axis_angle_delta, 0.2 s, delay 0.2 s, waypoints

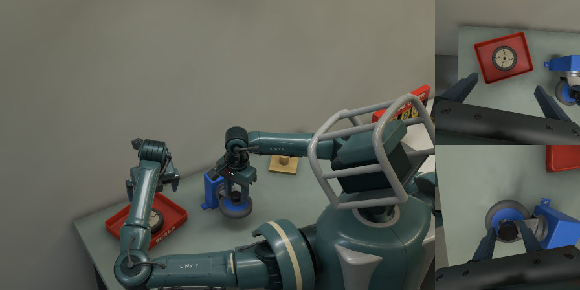R 478 137 110, 0 0 -100, 86 51 0, 45. L 491 380 204, 33 -2 -94, -5 -100 0, 110. Base. Camera -751 670 1428, 71 -28 -64, -37 -93 -1

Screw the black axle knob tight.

right position: 0.1 0.0 0.0; rotation: 0.00 0.00 1.00 49.8
left position: 0.0 0.0 0.0; rotation: 0.15 -0.91 -0.38 0.3
base: 0.0 0.0 0.0
